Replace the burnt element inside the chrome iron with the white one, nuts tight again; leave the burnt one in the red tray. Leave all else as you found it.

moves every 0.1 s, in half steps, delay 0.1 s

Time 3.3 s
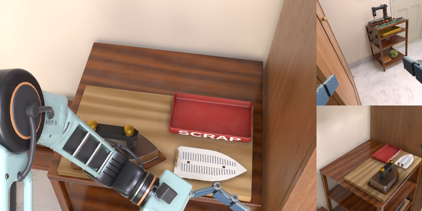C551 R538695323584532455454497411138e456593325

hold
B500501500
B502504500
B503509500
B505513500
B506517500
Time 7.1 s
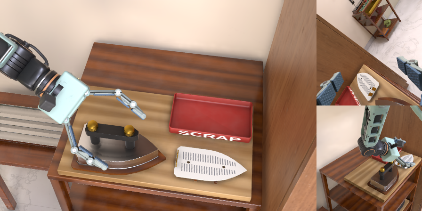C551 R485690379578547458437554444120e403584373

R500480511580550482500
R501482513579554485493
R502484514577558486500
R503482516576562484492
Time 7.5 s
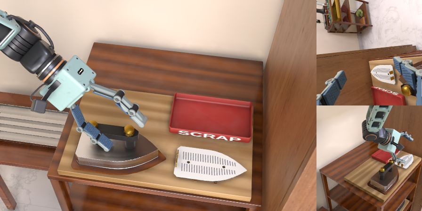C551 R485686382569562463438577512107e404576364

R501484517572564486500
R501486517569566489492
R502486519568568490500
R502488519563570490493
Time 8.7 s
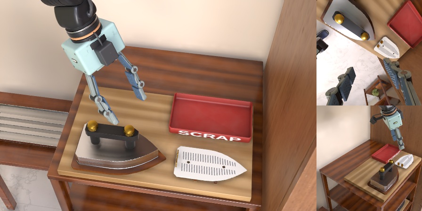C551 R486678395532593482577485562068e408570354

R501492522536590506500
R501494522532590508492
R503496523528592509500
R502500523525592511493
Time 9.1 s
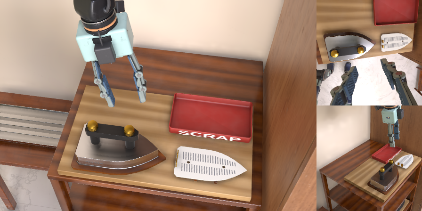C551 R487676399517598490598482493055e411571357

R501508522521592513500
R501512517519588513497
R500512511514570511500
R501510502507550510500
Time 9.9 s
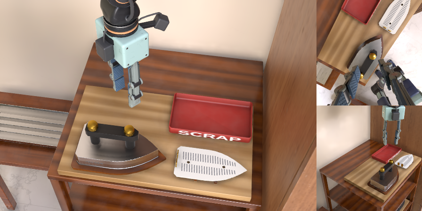C551 R487679404500600500560500420046e415577364

R500502500
R500510500e500510500
R500524500e500526500
R500540500e500540500
R500550500e501546502
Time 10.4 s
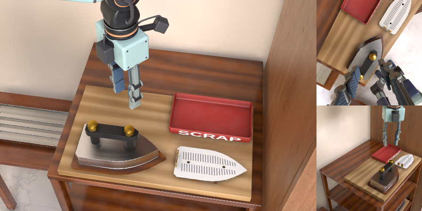C551 R487682404500600500560500420046e415580365

R500556500e502548504
R500548500e501544502
R500544500e500542500
R500532500e499538498
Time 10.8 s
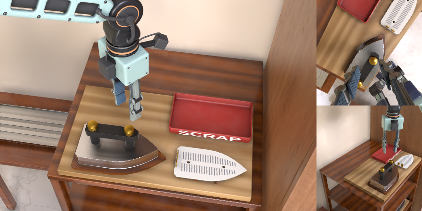C551 R487693404500600500560500420046e415590365

R502518499e498528495
Re498512496
hold
R498500501
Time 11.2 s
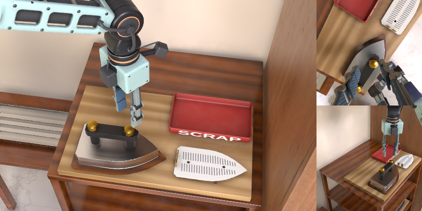C551 R487697404500600500560499420046e415596364

hold
R500502500500500500497
R500502496500504500500
R499502487500508500497e492500501
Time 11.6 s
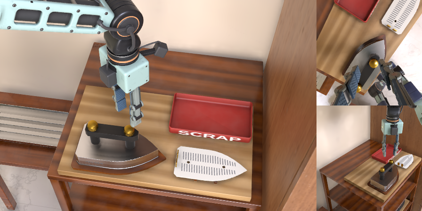C551 R487697404500600500560500420043e415596364

R499518483502510499500e485510515
R500544485500514500500e487524530
R501554493500512500500e495526528
R501546497
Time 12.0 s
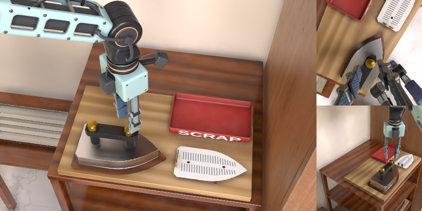C551 R487702401500600500554500416040e413598368

R499528498
hold
hold
R500498500500500500473
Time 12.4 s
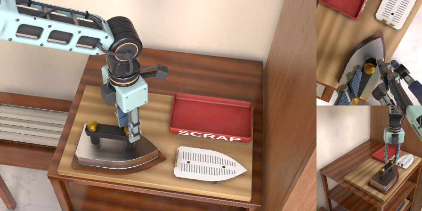C551 R487709401500600500552500414040e413601370

hold
hold
hold
hold
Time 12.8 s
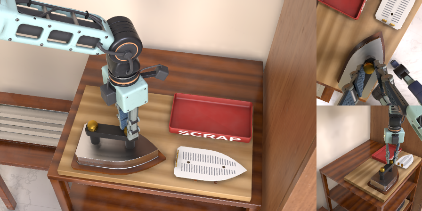C551 R487709400500600500551500414024e413601370

hold
hold
hold
R499500503500450500500
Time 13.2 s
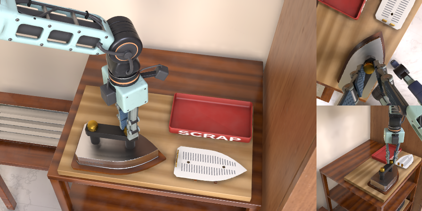C551 R487709400500600500551500414024e413601370

R499500503500400500500
R499500503500382500500
R499500503500382500500
R499500503501382502500
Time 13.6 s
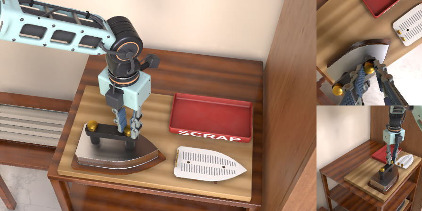C551 R487709400500600500590500457024e417598366

R499500503501382502500
R499500503501380502500
R499500503501380502500
R497500503501382502500
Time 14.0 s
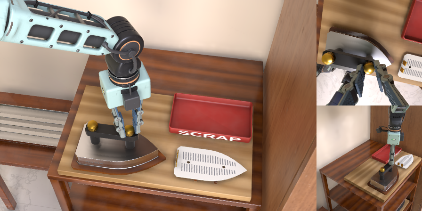C551 R487709400501600500590499543024e423594360

R496500502501382502500
R496500502501380502500
R496500502501382502500
R496500502501380502500
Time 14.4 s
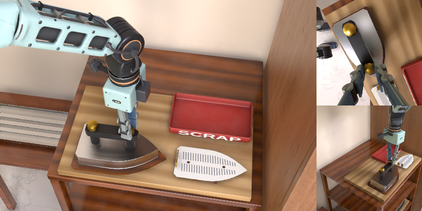C551 R487709401501600500524499597024e428592355

R496500502498382501500
R496500502498378501500
R496500502500380500500
R498500501500380500500
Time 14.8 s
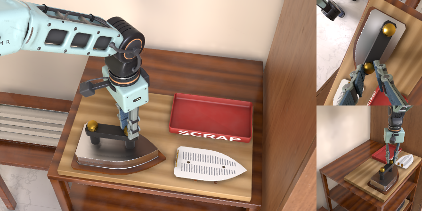C551 R487709401501600500439500579024e433591350

R498500501500382500500
R498500501500382500500
R498500501500380500500
R498500501500382500500
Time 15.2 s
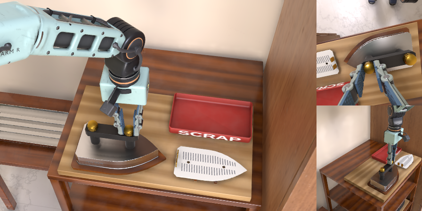C551 R487709401500600500400500501024e438590346

R498500501500382500507
R498500501500384500500
R498500501500386500500
R498500501500382500500e516502486
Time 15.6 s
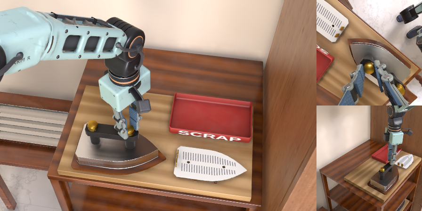C551 R487709401500600500436500423024e442591342

R500500500501382502500
R500500500501382502500
R498500501502382499500
R499500503502384499500
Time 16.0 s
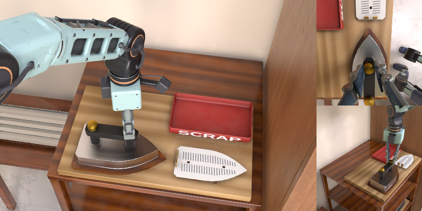C551 R487709401500600500520500402024e447592339

R499500503501400502538
R499498503501482502500
R499500503502570499500
R500500500500612500500
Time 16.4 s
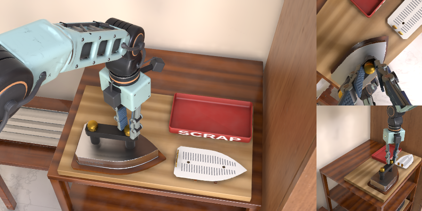C551 R487708401500600500570500429031e450592336

R501500497501618502500
R501500497500620500500
R500500500498618501500
R499500503498616501500
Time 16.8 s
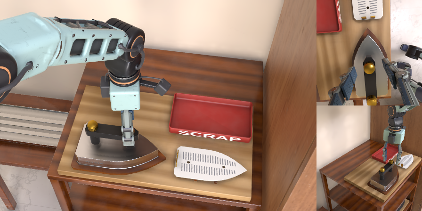C551 R487708401500600501491501400062e445591340

R500500500500618500500
R500500500500618500500
R500500500500616500500
R500500500500618500500
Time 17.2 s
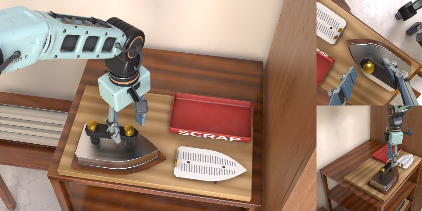C551 R487708401500600500417500444062e441590344

R500500500500616500500
R500500500498614501500
R500502500498614501500
R500500500500618500500
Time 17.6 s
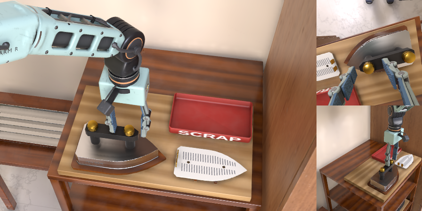C551 R487708401500600500404500529062e436591348

R500500500500618500500
R500500500500618500500
R500500500500616500500
R499500498500618500500
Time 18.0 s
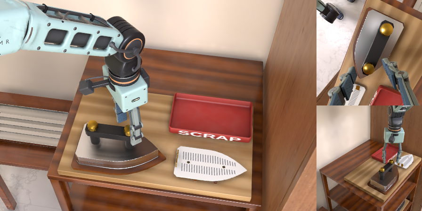C551 R487708401500600500462500593062e432591352

R500500500500618500500
R500500500498616501500
R500500500500616500500
R500502500500618500500
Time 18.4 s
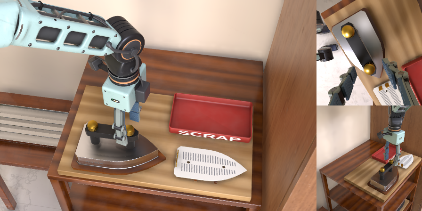C551 R487708401500600500549500587062e427592356

R500500500500618500500
R501500502500616500500
R500500500500616500500
R500500500500614500500
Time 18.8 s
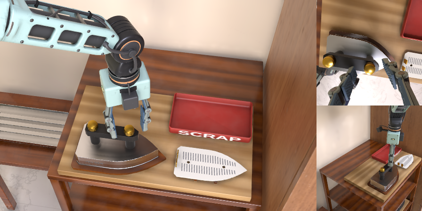C551 R487708401500600501599500516062e422595361

R500500500498616501460
R500502500498616501460
R500502500500608500460e469524533
R500500500499568498460
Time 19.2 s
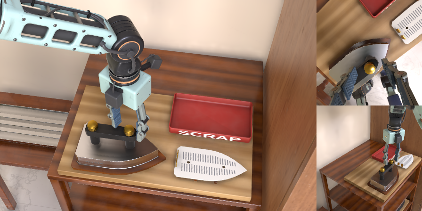C551 R487708401500600500575500434056e416598367

R500500500499522498469
R500500500500504500500
hold
hold
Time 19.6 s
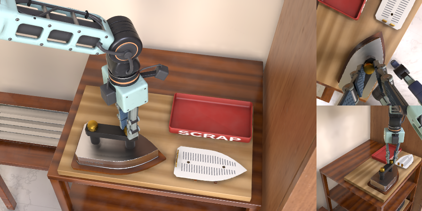C551 R487708401500600500551500414023e413601370

hold
R498500501500448500500
R498500501500400500500
R498500501500382500500
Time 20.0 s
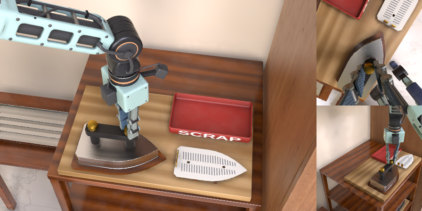C551 R487708401500600500563500422023e414600369

R498500501500380500500
R498500501501382502500
R498500501501380502500
R498500501501384502500
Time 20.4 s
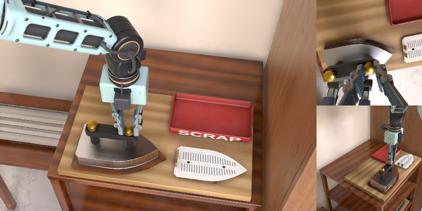C551 R487708401501600500600499501023e420595363

R498500501501384502500
R498500501500384500500
R498500501500382500500
R498500501499384503500
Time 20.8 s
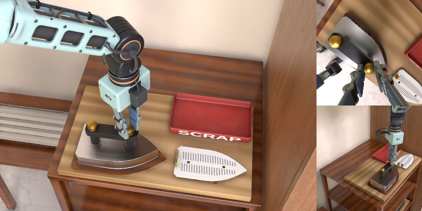C551 R487708401501600500562499578023e425593357

R498500501499382503500
R498500501500384500500
R498500501500382500500
R498498501500384500500
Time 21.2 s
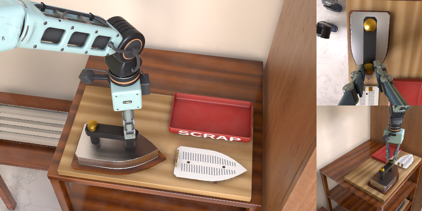C551 R487708401501600500478500597023e431591352

R498498501500382500500
R498498501500382500500
R498498501500382500500
R498498501500382500500
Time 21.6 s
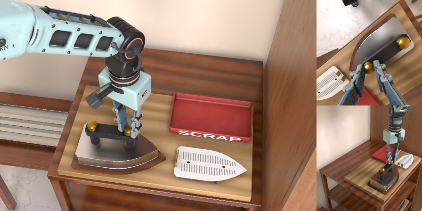C551 R487708401500600501410500544023e435590348

R498498501500382500500
R498498501500384500500
R498498501500384500508
R498498501500384500500e514502487
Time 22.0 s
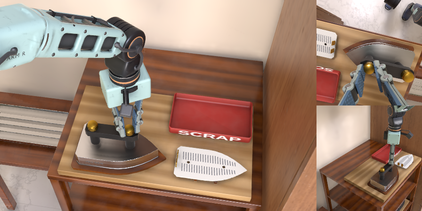C551 R487708401500600500410500457023e440590344

R498498501500382500500
R498498501500382500500
R498498501501384502500
R498498501501384502500
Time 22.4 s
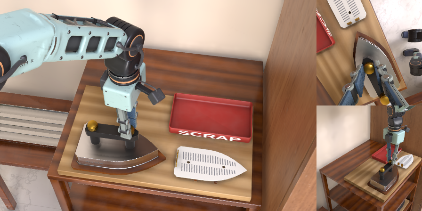C551 R487708401501600500476500403023e444591341

R498498501502384499500
R498498501502384499500
R498498501501398502538
R498498501501482502500
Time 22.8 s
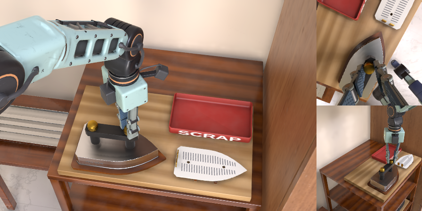C551 R487708401501600500567499426023e450592336

R498498501501568502500
R500500500500610500500
R503500501500618500500
R500500500500616500500
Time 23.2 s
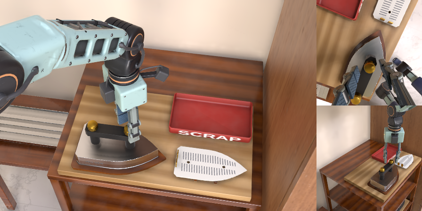C551 R487708401500600500535500406056e447591338

R500500500498616501500
R500502500498618501500
R500500500500618500500
R499500498500616500500
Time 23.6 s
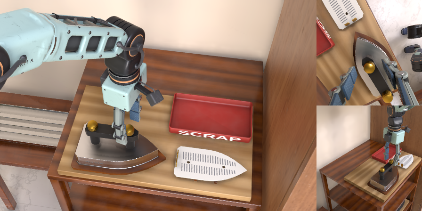C551 R487708401500600500449500414062e443591342

R500500500500616500500
R500500500500618500500
R500500500500616500500
R500500500498616501500
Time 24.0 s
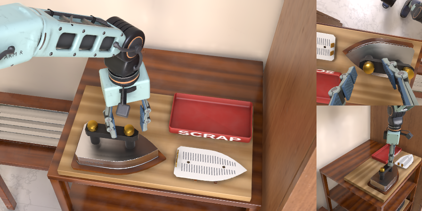C551 R487708401500600501401500486062e438590345

R500500500498618501500
R500500500500618500500
R500500500500616500500
R500500500500616500500
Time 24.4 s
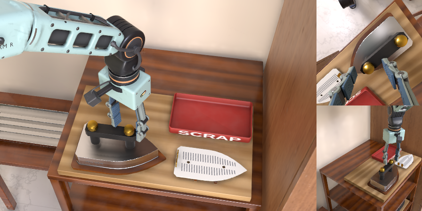C551 R487708401500600500427500568062e434591349

R500500500500618500500
R500500500500616500500
R500502500498616501500
R500502500500616500500
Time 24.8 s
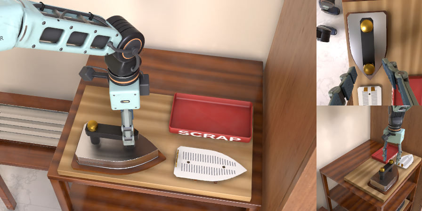C551 R487708401500600500518500598062e428592355

R500500500500616500500
R500498500500614500500
R500500500500618500500
R500500500500618500500
